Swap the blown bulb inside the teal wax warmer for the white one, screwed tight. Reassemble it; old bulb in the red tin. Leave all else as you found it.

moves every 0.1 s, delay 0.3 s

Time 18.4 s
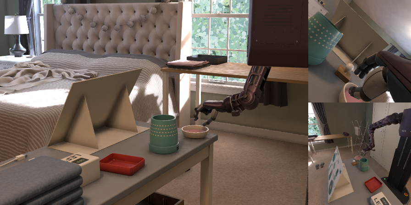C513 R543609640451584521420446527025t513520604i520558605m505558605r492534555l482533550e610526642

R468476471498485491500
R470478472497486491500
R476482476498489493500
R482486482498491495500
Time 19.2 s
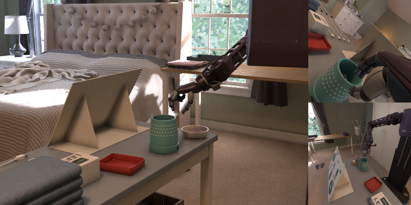C513 R521592619469595500405469498025t513520604i520558605m505558605r492534555l482533550e605519645

hold
R499499499
R499504499
R500513499
R501522500
R501525500
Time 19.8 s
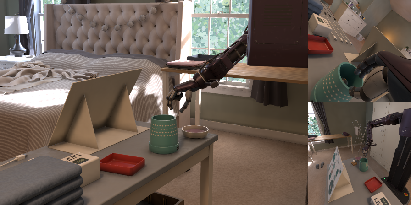C513 R519591618470595499405470496025t513520604i520558605m505558605r492534555l482533550e604518645

R500524500t500502500i500499500e493514497
R500521500t501509498i500495499m500497499r500500499l500500499
R500516500500501500500t500503500i500498500m500499500r500501500l501500500
Rt501510498i500495499m500495499r500500498l500500499
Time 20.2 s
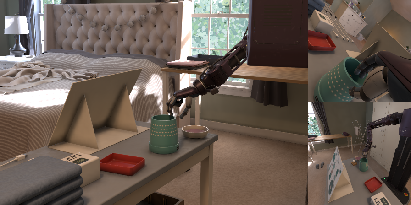C513 R520598618470595498405470496025t513520604i520558605m505558605r492534555l482533550e602523644

Rt500499500i501500500m500500501r500500501l500500501
Rt500507498i500496499m500496499r500500499l500500499
Rt499499502i500497501m500497501r500500501l500500501
hold
